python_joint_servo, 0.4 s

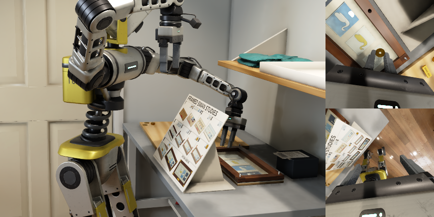R joints 147 43 -107 114 -44 97 -113, 303 -157 435, 0 0 -100, 0 -100 0, 110. L joints 66 68 -85 91 -81 74 -91, 397 343 66, -14 -27 -95, -94 34 4, 24. Torso joints 451. Base. Camera 750 -1550 600, -31 93 -20, 95 32 3
right.servo_j([2.567, 0.758, -1.859, 1.983, -0.762, 1.692, -1.973])
right.gripper.move(0.110)
left.servo_j([1.151, 1.195, -1.488, 1.593, -1.421, 1.299, -1.585])
left.gripper.move(0.024)
torso.move(0.451)
base.move(0.000, 0.000, 0.000)

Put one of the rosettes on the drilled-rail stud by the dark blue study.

left.servo_j([1.187, 0.916, -1.455, 1.431, -1.457, 1.318, -1.742])
left.gripper.move(0.020)
